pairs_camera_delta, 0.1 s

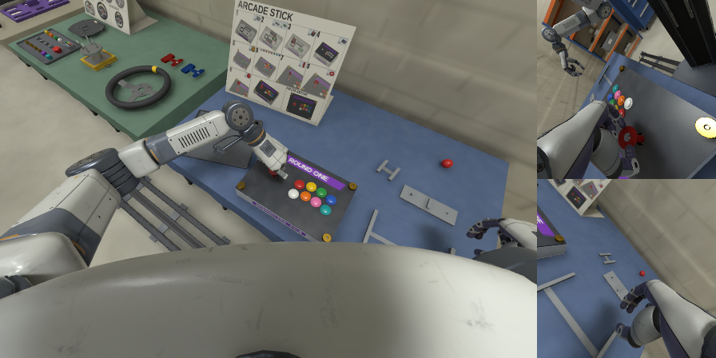R 502 154 467, 0 47 88, 24 -86 45, 24, tips 15 27 124, 23 66 125, 6 67 125, -9 40 66, -22 40 59. L 21 -31 643, 18 29 94, -73 -61 32, 20, tips 17 -22 107, 17 -69 108, 7 -44 64, -10 -42 58, -21 -41 52. Base. Head -3 62. Camera 647, 0 -47 -88

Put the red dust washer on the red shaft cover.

R: position x=+0 y=+0 z=+0 grip=+1 thumb thumb_x=+0 thumb_y=-1 thumb_z=+0 index index_x=+0 index_y=+0 index_z=+0 middle middle_x=+1 middle_y=+0 middle_z=+0 ring ring_x=+0 ring_y=+0 ring_z=+0 little little_x=+0 little_y=+0 little_z=+0 | L: position x=+0 y=+5 z=+8 rotation rx=+3.5 ry=+2.6 rz=-1.4 grip=-15 thumb thumb_x=+0 thumb_y=-3 thumb_z=-1 index index_x=+1 index_y=+5 index_z=-2 middle middle_x=+0 middle_y=+0 middle_z=+0 ring ring_x=+0 ring_y=+0 ring_z=+0 little little_x=+0 little_y=+0 little_z=+0 | base forward=+0 left=+0 turn_left=+0.0
